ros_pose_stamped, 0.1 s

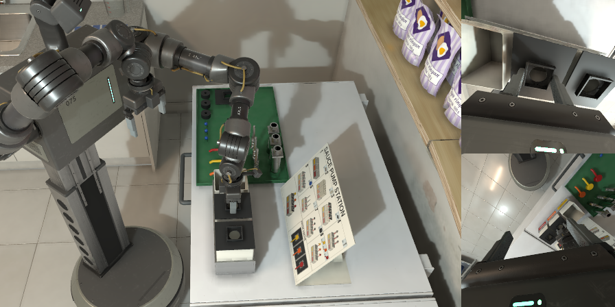R 313 48 542, 0 0 -100, 0 100 0, 110. L 530 166 179, 1 0 -100, 62 -79 1, 53. Base. Camera 1050 -587 1434, -39 55 -74, 82 58 0
right_pose: {position: {x: 0.3130, y: 0.0476, z: 0.5424}, orientation: {x: 0.000, y: 1.000, z: 0.000, w: 0.000}}
right_gripper: {position: 0.1100}
left_pose: {position: {x: 0.5296, y: 0.1656, z: 0.1792}, orientation: {x: 0.945, y: 0.328, z: 0.003, w: 0.003}}
left_gripper: {position: 0.0526}
base: {forward: 0.0000, left: 0.0000, turn_left: 0.000}

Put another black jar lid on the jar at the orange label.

right_pose: {position: {x: 0.3131, y: 0.0480, z: 0.5424}, orientation: {x: 0.000, y: 1.000, z: 0.000, w: 0.000}}
left_pose: {position: {x: 0.5299, y: 0.1660, z: 0.1790}, orientation: {x: 0.945, y: 0.328, z: 0.003, w: 0.003}}
left_gripper: {position: 0.0636}
base: {forward: -0.0001, left: 0.0000, turn_left: 0.000}
